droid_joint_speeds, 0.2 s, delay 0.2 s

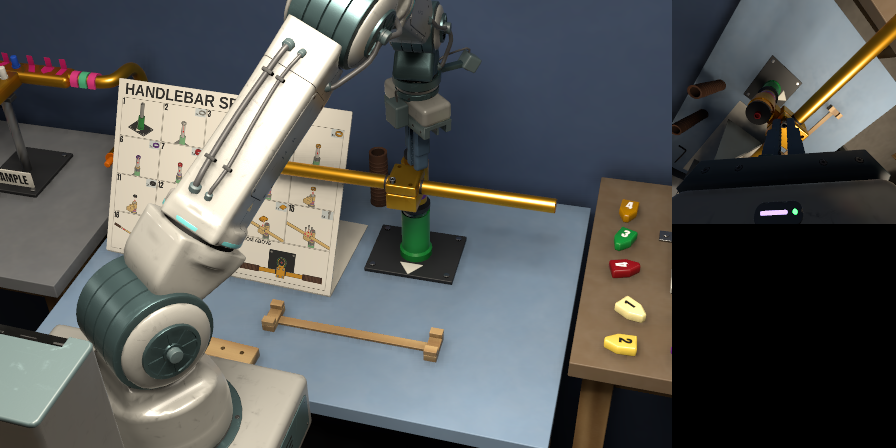R joints 35 45 31 88 -26 55 -134, 614 -149 1008, 0 0 -100, -68 -73 0, 8. Torso joints 607. Base. Camera -553 -461 1860, 73 28 -63, 31 -95 -6

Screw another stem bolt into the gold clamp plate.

[-0.32, -0.08, -0.50, 0.00, 0.45, -0.07, 1.86, 1.00, 0.000, 0.000, 0.000, 0.00]
